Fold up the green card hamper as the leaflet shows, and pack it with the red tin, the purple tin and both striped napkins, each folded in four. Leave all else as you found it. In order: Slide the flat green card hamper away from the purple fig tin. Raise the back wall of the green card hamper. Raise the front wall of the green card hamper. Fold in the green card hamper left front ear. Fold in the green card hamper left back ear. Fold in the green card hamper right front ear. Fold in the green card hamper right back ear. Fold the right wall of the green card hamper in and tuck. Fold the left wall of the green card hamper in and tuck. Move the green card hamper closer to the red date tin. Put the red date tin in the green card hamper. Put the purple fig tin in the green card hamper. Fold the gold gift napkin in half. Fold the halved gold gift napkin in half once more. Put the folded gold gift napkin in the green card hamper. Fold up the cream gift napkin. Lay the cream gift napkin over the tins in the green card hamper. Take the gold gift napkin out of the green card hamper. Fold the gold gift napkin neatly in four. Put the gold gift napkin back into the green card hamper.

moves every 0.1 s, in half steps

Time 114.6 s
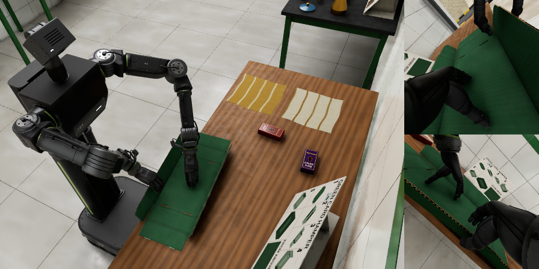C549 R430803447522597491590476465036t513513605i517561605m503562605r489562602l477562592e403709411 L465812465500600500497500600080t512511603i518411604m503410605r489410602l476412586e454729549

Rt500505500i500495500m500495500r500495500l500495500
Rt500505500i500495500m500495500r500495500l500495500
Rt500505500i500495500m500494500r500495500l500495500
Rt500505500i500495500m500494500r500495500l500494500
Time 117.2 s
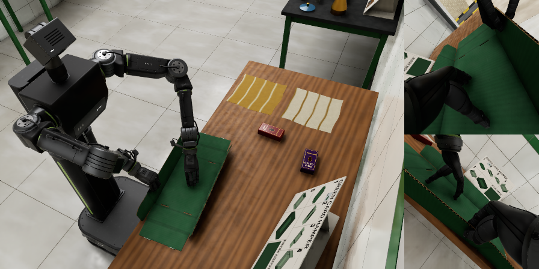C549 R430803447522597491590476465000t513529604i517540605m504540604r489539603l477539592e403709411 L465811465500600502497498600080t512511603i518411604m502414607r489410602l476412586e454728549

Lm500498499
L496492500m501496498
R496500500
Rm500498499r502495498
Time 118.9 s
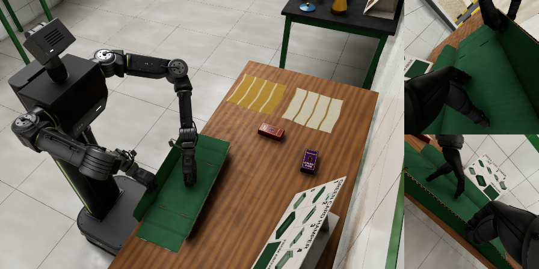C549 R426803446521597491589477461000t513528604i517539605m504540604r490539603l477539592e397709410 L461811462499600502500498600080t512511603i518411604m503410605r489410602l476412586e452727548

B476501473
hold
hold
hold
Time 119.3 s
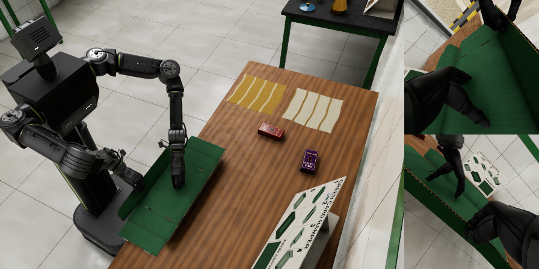C549 R415802445521597489587476457000t513528604i517540605m504540604r490538603l477539592e387709411 L452809460501600502505498600080t512511603i518411604m503410605r489410602l476412586e449727545

hold
hold
hold
hold
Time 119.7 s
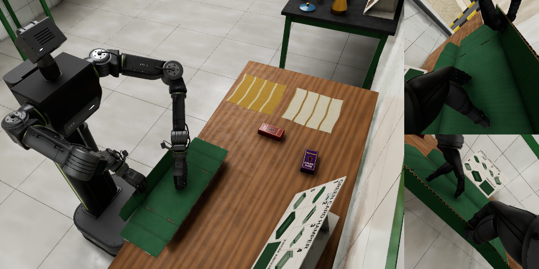C549 R416803445521597489587477457000t513529604i518540605m504540604r490538603l477539592e387709411 L453810460500600502505498600080t512511603i518411604m503410605r489410602l476412586e449727545

hold
hold
hold
hold
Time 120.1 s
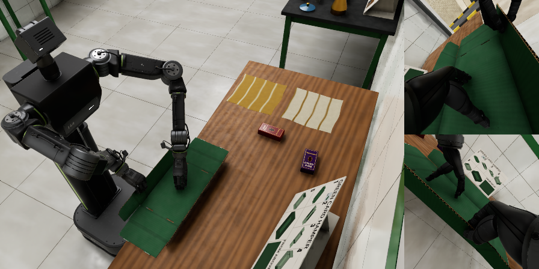C549 R417803445521597490587477457000t513529604i518540605m504540604r490538603l477539592e387709411 L453810460500600502505498600080t512511603i518411604m503410605r489410602l476412586e449727545

hold
Rt501510497i499495498m500499500r500498498 L499482503
Rt500502499i500499499m500499500r500499500 L500466506
Rt500499500i500501500m500501500r500501500l500501500 L505442513
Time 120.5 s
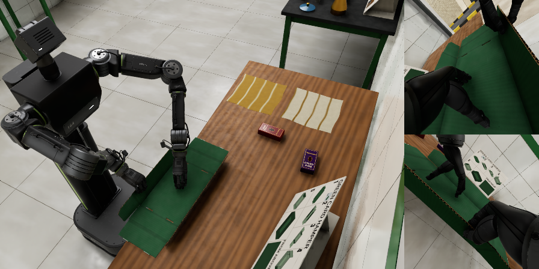C549 R416803445521597490587477457000t513528604i517540605m504540604r490538602l477539592e387709411 L453808460500600502505498600080t512511603i518411604m503410605r489410602l476412586e449726546

Rt500499500i500501500m500502500r500502500l500502500 L505422519
Rt500499500i500502500m500503500r500503500l500503500 L504408533499498498500
R498496501t500498500i500503500m500503500r500503500l500503500 L499408548497498497500
R499486498501496502500t500493500i500510500m500510500r500508500l499508501e488492481 L485432572493496492500
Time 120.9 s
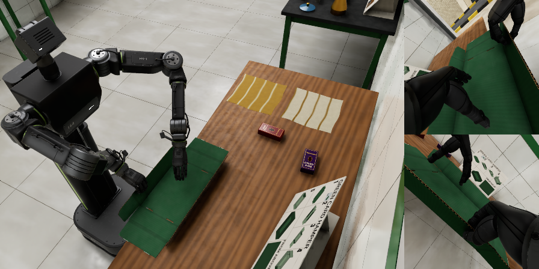C549 R416803445521597490587477457004t513526604i517542605m504543604r490541602l477542592e387709411 L454795464501600501504499600080t512511603i518411604m503410605r489410602l476412586e450719554

R501470497501490504500t500489500i500517501m500516501r500521501l499520500e479482467 L470464595491492487500
R503452497503482507500t500485500i500520500m500520501r500523500l500521500e465464449 L459490612488490485500
R509442495504476509500t500483500i500520500m500517501r500522499l501519500e455454440 L453502617487490483500
R517448489504468511500t500482500i500519500m500519500r500519499l499519498e452450441 L452504619485490484500
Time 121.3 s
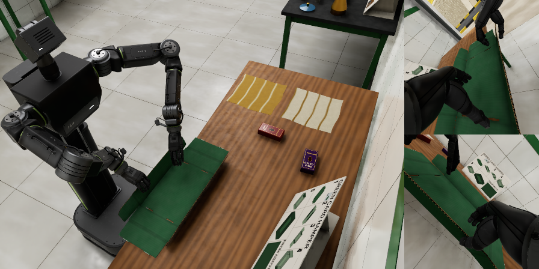C549 R417797444518598492591480463041t513510604i517564605m504563605r490565603l476564593e383705404 L450791480509599495499505600080t512511603i518411604m503410605r489410602l476412586e444718573

R528462483502462512500t500482500i500518500m500519500r500517500l500517496e448462443 L451506617487490483500
R536478477502460510500t500485499i500518500m499520500r500517500l500516494e450474448 L452506619487490482500
R540488476500458511500i500513499m499514500r500514500l501512495e455484455 L452508619487488482500
R544492475500458511500r500508499e464490467 L453508619487488482500
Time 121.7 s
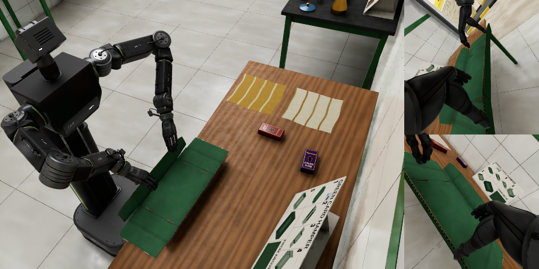C549 R422793442513599496598487483081t513491604i517587605m503587605r490587603l476585587e375699396 L444792499519597488494513599080t512511603i518411604m503410605r489410602l476412586e431718593

R544494475500458511500m500503500e471490475 L453508619487488482500
R544496475502460510500e478490481 L454510614487490483500
R540496476502460510500e485490489 L456512609488492485500
R540496476502460510500e495486498 L460534590491494488500
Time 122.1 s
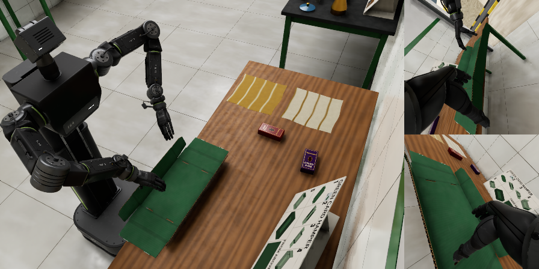C549 R429792438507600498600493506081t513490603i517589604m503590605r490590602l477587586e371697393 L437794517530594483489521597080t512511603i518411604m503410605r489410602l476412586e417711606

R540496476502460510500e505484507 L469564565493496492500
R545506476501460508500 L484584536
R545518478501460508500 L498590511
R542540482500462506500 L511582496e541556463
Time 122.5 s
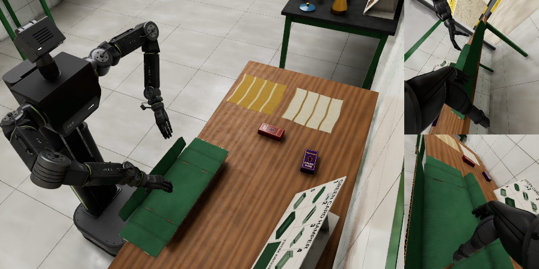C549 R436793435501600500596499528081t513490603i517589604m503590605r490590602l477587586e373695395 L435805525533592480488525596080t512511603i518411604m503410605r489410602l476412586e418713605

R535562484498464505500 L515572490
R526574490498470505500 L515556488
R521574492499476503500 L511542489
R513566495498484501500 L508528493499500498500
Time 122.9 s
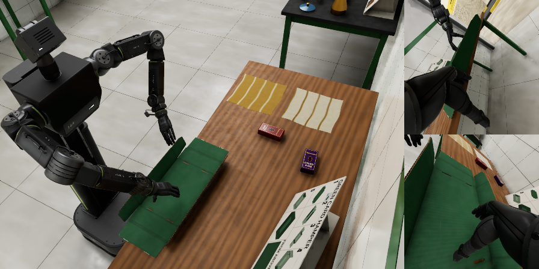C549 R441804433498600499589502545081t513490603i517589604m503590605r490590602l477587586e380701401 L437815524533592480488525596080t512511603i518411604m503410605r489410602l476412586e423721600

R507558495500490500500
R503546497
R499534498
R498520501
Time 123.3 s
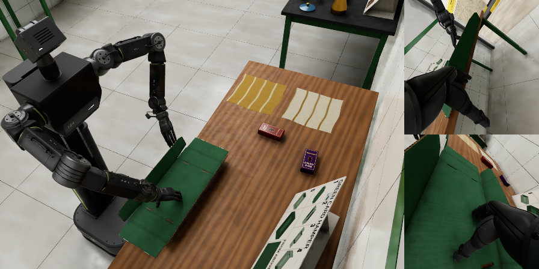C549 R443812432497600499587503549081t513490603i517589604m503590605r490590602l477587586e381709403 L438817523534592480488526596080t512511603i518411604m503410605r489410602l476412586e424722599

hold
hold
hold
hold
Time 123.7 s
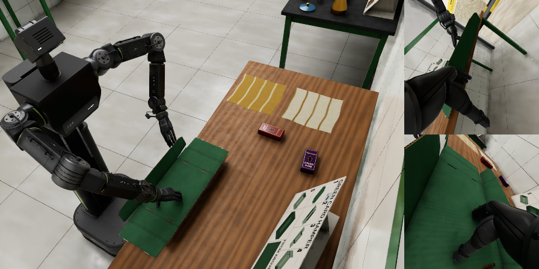C549 R443812432499600499587501548081t513490603i517589604m503589605r490590602l477587586e381710402 L438817524534592480488526596080t512511603i518411604m503410605r489410602l476412586e424722599

hold
L509494501503500501500
L518490502
L529486502
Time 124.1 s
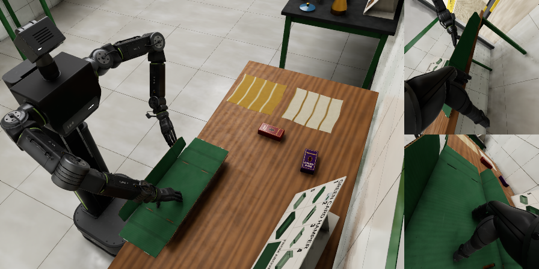C549 R443812432499600499587501548081t513490603i517589604m503589605r490590602l477587586e381711402 L439817524533592480488525596080t512511603i518411604m503410605r489410602l476412586e424722599

Rm501501501 L533486502501502502500
L537484501
Rm501502501 L540484498502504499500
Rm500502501 L540482493502506499500
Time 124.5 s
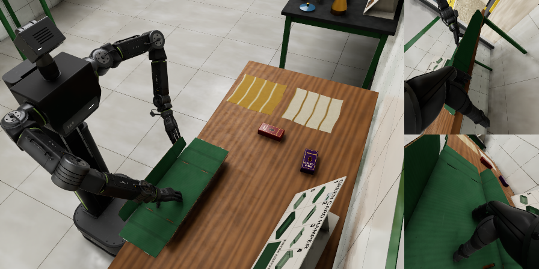C549 R443812432499600499588501548081t513490603i517589604m504589605r490590602l477587586e381711402 L445814524533592480489524596080t512511603i518411604m503410605r489410602l476412586e423720600

L539484491504508499500
L539482489504510499500
L539482485505512496500
L537482484505512496500
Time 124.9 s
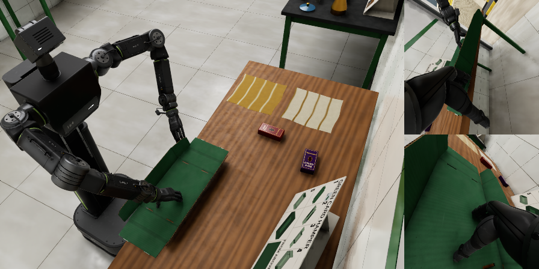C549 R443812432499600499588501548081t513490603i517589604m503589605r490590602l477587586e380711402 L451812522532593480495522597080t512511603i518411604m503410605r489410602l477412586e424719599

Rm500503501 L535482480505512496500
L532482477505512496500
L531484475504514499500
Rm500503500 L527484475504512499500
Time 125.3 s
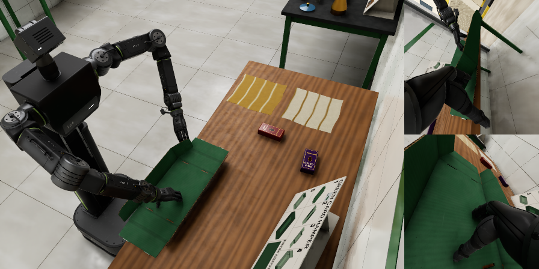C549 R443812432500600499588501548081t513490603i517589604m503589606r490590602l477587586e380711402 L456809519533592481502520598080t512511603i518411604m503410605r489410602l477412586e426719598

L523486476504512499500l499499500
L518488480504510499500
L515490483503508497500
Rm500504500 L511492489
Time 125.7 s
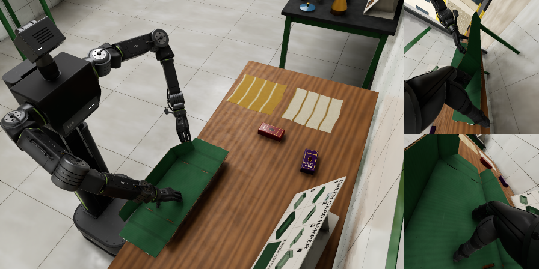C549 R443812432500600499587501548081t513490603i517589604m504589606r490590602l477587586e380711402 L460807516533592480508518598080t512511603i518411604m503410605r489410602l477413586e430717594

L504496494502504499500l499498499
hold
Ll499497498
L499500498500500500500
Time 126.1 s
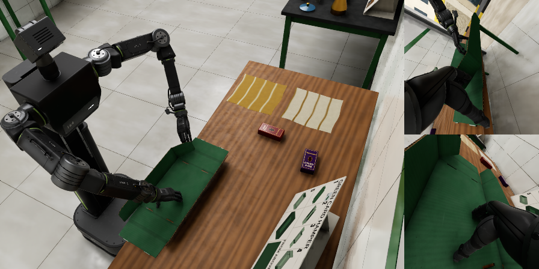C549 R443812432500600499587501548081t513490603i517589604m504589605r490590602l477587586e380711402 L461807515533593480509517598080t512511603i518411604m503410605r490410602l476412586e431716593

Rm500504499
hold
hold
L502496489503504501500
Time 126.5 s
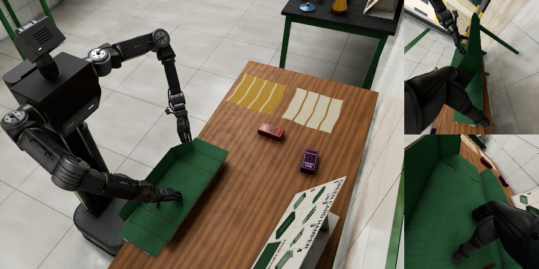C549 R443812432499600499588501548081t513490603i517589604m503590605r490590602l477587586e380711402 L461807515533592480509518598080t512511603i518411604m503410605r490410602l476413586e431716593

L509492479505508502500
L513488467507512502500l499497498
Rm500504501 L517486461509514501500
L518484457508516499500l500499499
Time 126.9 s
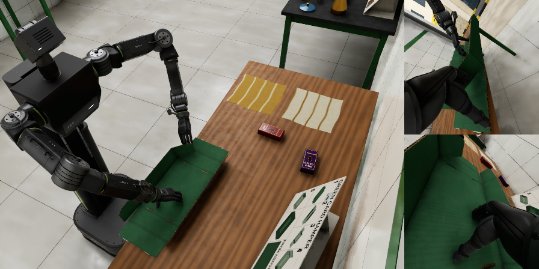C549 R443812432499600499588501548081t513490603i517589604m503590605r490590602l477587586e381711402 L462806511531593481515515598080t512511603i518411604m503411605r490410602l476412586e437712587

L516484453507516497500m500499500
L513486450507518495500
L507488446507516495500
L501488446507516495500l500498499
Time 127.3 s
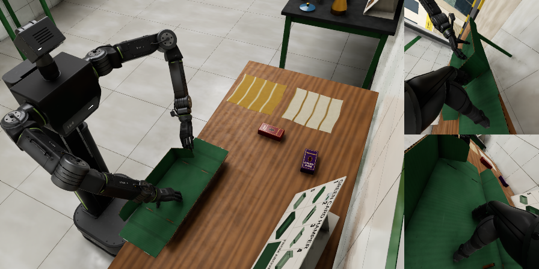C549 R443812432499600499587501548081t513490603i517589604m503589605r490590602l477587586e380711402 L465804503531593482524511596080t512511603i518411604m503411606r490410602l477414587e443708577

L494490446505514496500
L491490448503514497500m500498499
L487492449504512499500
L483494451504512499500m500499500
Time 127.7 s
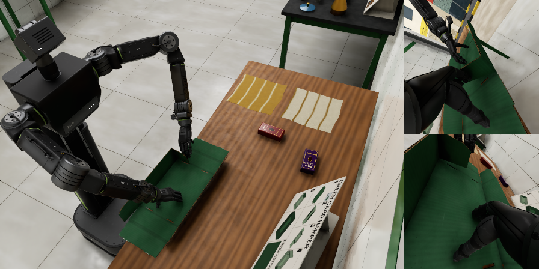C549 R443812432499600499587501548081t513490603i517589604m503589605r490590602l477587586e380711402 L464802495531593482531508595080t512511603i518412604m503410605r490410602l477412586e447706570

L479496452504512500500
L473498457504512499500m500501500
Rm499505500 L467500459504510499500m500501500
L464504467504510499500i500498499
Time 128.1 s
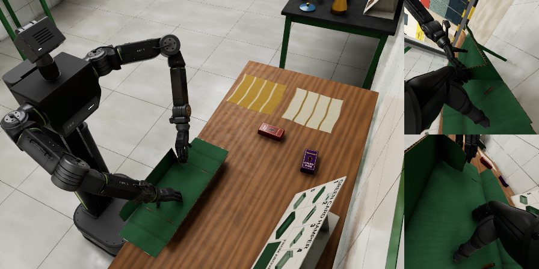C549 R443812432499600500587501548081t513490603i517589604m504589605r490590602l477587586e380711402 L460802488530594482537505593080t512511603i518412605m503410605r490410602l477412586e449706565

L463504471502508499500
L466506479502508499500e497530503
L470506484502508499500e494534513
Rm500505499 L474506489e495532508
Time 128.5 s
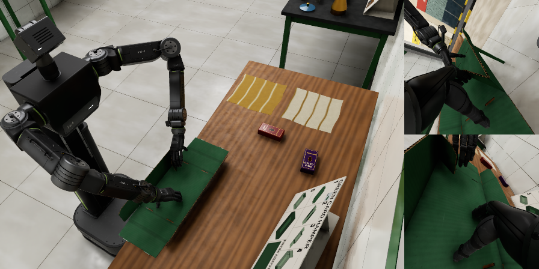C549 R443812432499600500587501549081t513490603i517589604m503590606r490590602l477587586e380711402 L455803484530594482541504591080t512511603i517411604m503410605r490410602l477412586e448711565

L479504491e495528508
L487502494i501499500
L492502497499502498500
R498506501 L496500500i501500500
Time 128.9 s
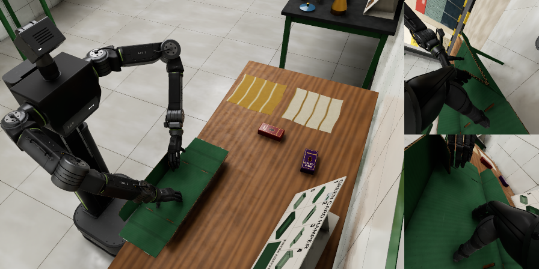C549 R443812432499600499587501548081t513490603i517589604m504590605r490590602l477587586e380711402 L453803483530594482543503590080t512511603i518410604m503410605r490410602l477412586e447714567

Rm499504500
Li500501500
hold
L497500499
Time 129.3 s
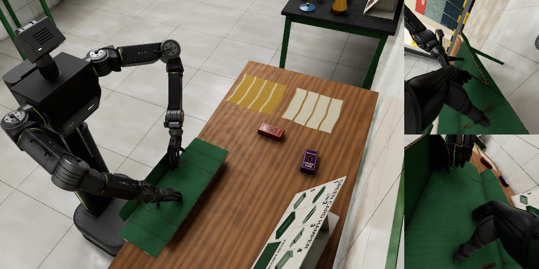C549 R443812432499600499587501549081t513490603i517589604m503590605r490590602l477587586e380711402 L452803483531593482543503590080t512511603i518411604m503410605r490410602l477412586e447714567

L492502497
L486502497499502498500i500502500
Rm499503500 L482504498i500503501
L482504498i500503501e489528517
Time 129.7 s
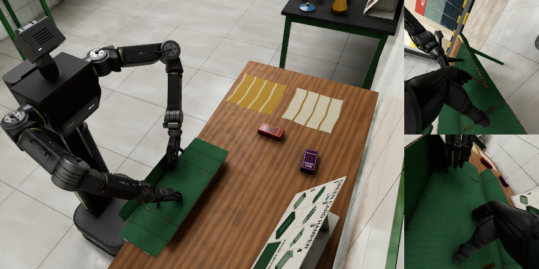C549 R443812432499600499587501549081t513490603i517589604m503590605r490590602l477587586e380711402 L451804482531593481544503590080t512511603i518413604m503410605r490410602l477412586e447716568

L485504499i500503501e489528515
Rm499503501 L489502500499500498500i500503501e489526515
L501496502i500503501e494510511
L513490506499498498500i500503501e497500508
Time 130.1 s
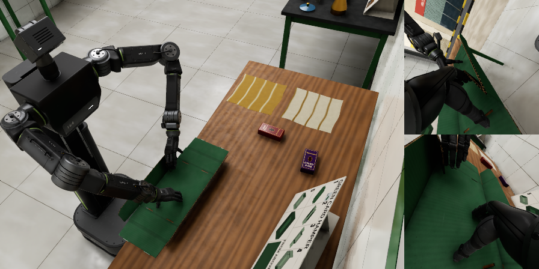C549 R443812432499600499587501549081t513490603i517589604m503590605r490590602l477587586e380711402 L449804482532593481544503590080t512511603i518417606m503410605r490410602l477412586e445720571

L527486509498496501500e499488509
L537484514496492501500i500502500e498484511
L545486521496490501500e494490517
L548488529496490501500i500495499e490494523
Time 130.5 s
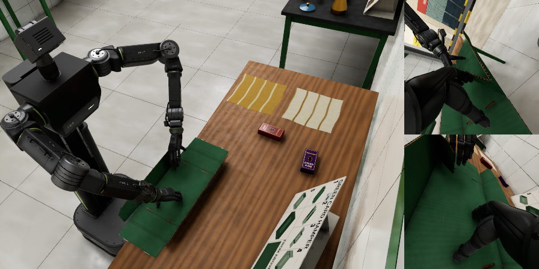C549 R443812432499600500587501549081t513490603i517589604m503590606r490590602l477587586e380711402 L454802484532593481541505591080t512511603i517420606m503410605r490410602l477412586e444718573

L544492537496490501500i500493499e487494528
L540494543497488503500i500493498
L534498549497488503500
Rm499504500 L528500551497488503500
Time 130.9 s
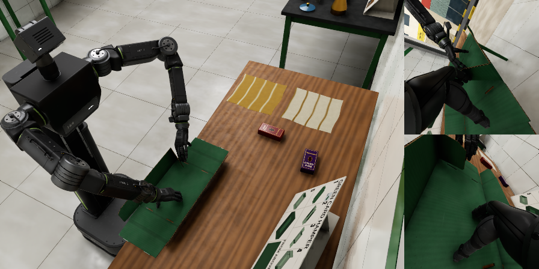C549 R443812432500600500587501549081t513490603i517589604m503590606r490590602l477587586e380711402 L461801491531593481536507593080t512511603i517414605m503410605r490410602l477412586e442718578

L522504556496488501500
Rm499504499 L516506558496486501500
L509508557494486502500
L502508551494484502500
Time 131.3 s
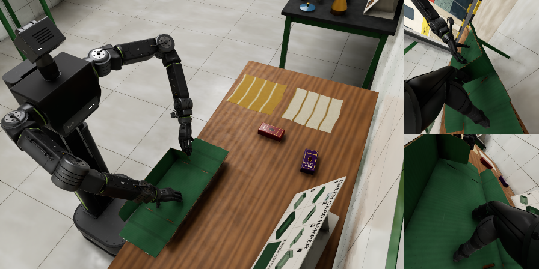C549 R443812432499600500587501549081t513490603i517589604m503590605r490590602l477587586e380711402 L464802500532593481529510595080t512511603i517415605m503410605r490410602l477412586e437719585

L496510546494484502500
L494510541496486501500
L493508533497488503500
L492506524497490503500
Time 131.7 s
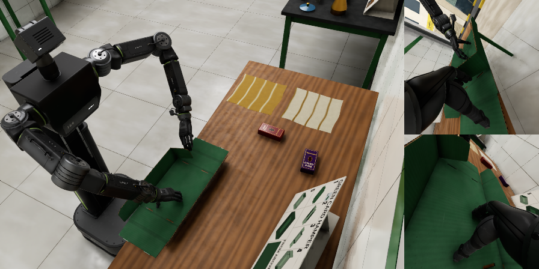C549 R443812432499600499587501549081t513490603i517589604m503590605r490590602l477587586e381711402 L464803507532593481521513597080t512511603i517415605m503410605r490410602l477412586e433719590

Rm500503501 L495504515
L497502508
hold
hold
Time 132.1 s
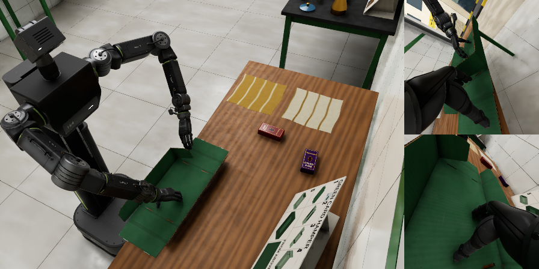C549 R443812432499600499587501549081t513490603i517589604m503590605r490590602l477587586e381711402 L463804509531593481518514597080t512511603i517415605m503410605r490410602l477412586e432720592

hold
L499498498501496502500
L499496498502490506500
L500494496501482508500e524466480
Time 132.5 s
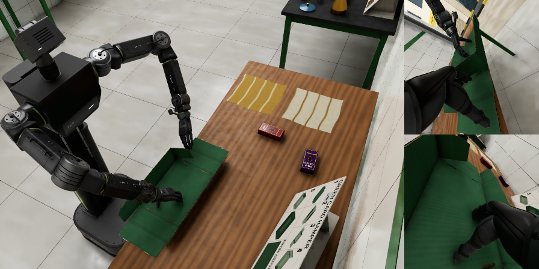C549 R443812432499600499587501548081t513490603i517589604m504590605r490590602l477587586e380711402 L463804509530594483515513598080t512511603i517415605m503410605r490410602l477412586e432719591

Re508500510 L500490494501478513500e541438461
Rm499503500 L504486499501472515500e546426452
L508484503502466516500e536434460
L511486511506462517500e516458481
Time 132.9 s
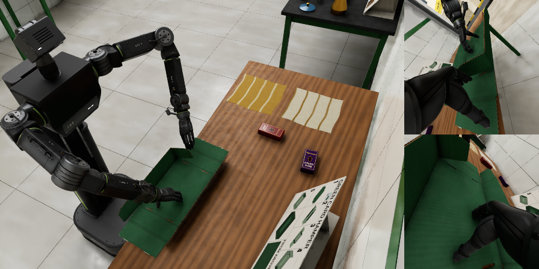C549 R443812432499600500587501549081t513490603i517589604m504590605r490590602l477587586e381711402 L464801508525596486498515599080t512511603i517415605m503410605r490410602l477412586e438709586

L510488509507460519500e506476493
L507488506506460521500e503486497
L505486502504458522500e504490499
L503486501504458522500e501490497
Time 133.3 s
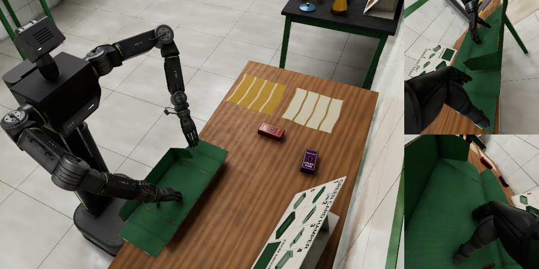C549 R443812432499600499587501549081t513490603i517589604m503590605r490590602l477587586e380711402 L465800509517598494475510596080t512511603i517415605m503410605r490410602l477412586e439706585

L503486501504458522500e500488496
L505486502504460522500e502488495
L505486502504460522500e504486494
L518484491507460523500e515484477
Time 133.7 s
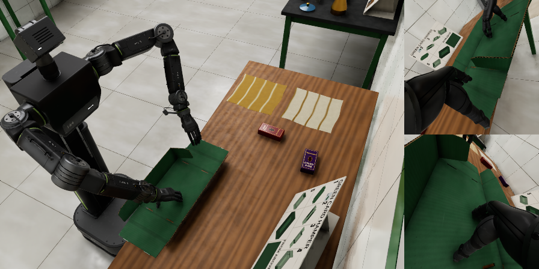C549 R443812432499600499587501549081t513490603i517589604m503590605r490590602l477587586e381711402 L466797510506600499453504588080t512511603i517415605m503410605r490410602l477412586e439704585

L539482474511464524500e532468445
L564482456516468526500e549460404
L584480440521472526500e554456379
L597478429523472526500e549472372
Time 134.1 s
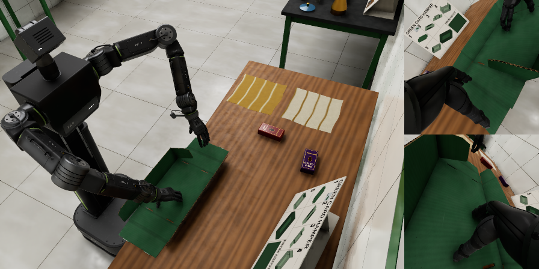C549 R443812432499600499587501549081t513490603i517589604m503590605r490590602l477587586e381711402 L475795504491599508439488578080t512511603i517415605m503410605r490410602l477412586e445699573

L600474421523474526500e539502384
L600476419521474526500e533538391
L598476420519476527500e526562396
L595484425519478527500
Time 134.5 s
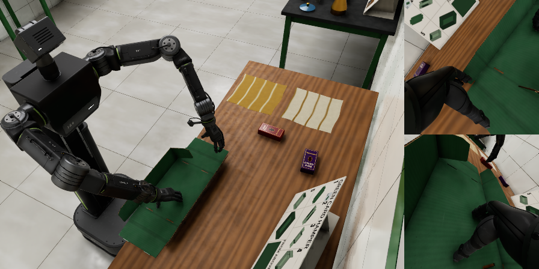C549 R443812432499600499587501549081t513490603i517589604m503590605r490590602l477587586e380711402 L492791492476595518432470567080t512511603i517415605m503410605r490410602l477412586e451702555

L592498428516480524500
L578520440511484517500
L557544454506490510500
L533560474
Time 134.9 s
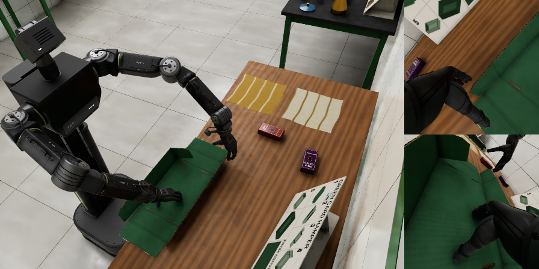C549 R443812432499600500587501549081t513490603i517589604m504590605r490590602l477587586e380711402 L504794482464591522431459559080t512511603i517415605m503410605r490410602l477412586e451714534

L512566493
L498562505
L492552507
L492538507
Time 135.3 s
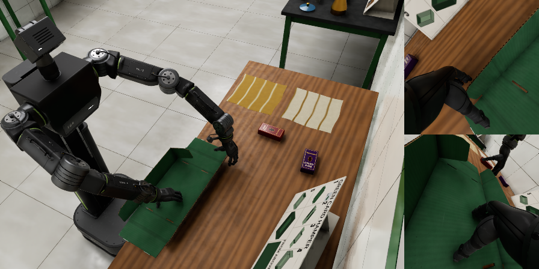C549 R443812432499600499587501549081t513490603i517589604m503590605r490590602l477587586e380711402 L504803482464591521430459559080t512511603i517415605m503410605r490410602l477412586e449724526

Rm499502500
hold
hold
hold
L494496511
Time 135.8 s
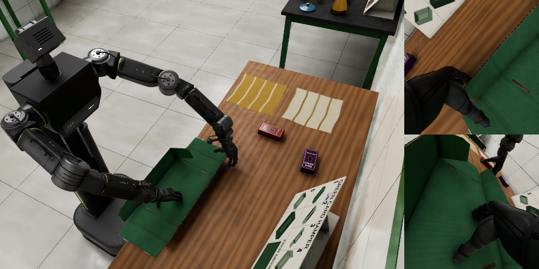C549 R443812432499600500587501549081t513490603i517589604m503590605r490590602l477587586e380711402 L504805482464591521430459558080t512511603i517415605m503410605r490410602l477412586e448725526

L486492520
L475486531498504501500
Rm499501501 L468482538497506503500e516456569
L459478539496514506500e514462570
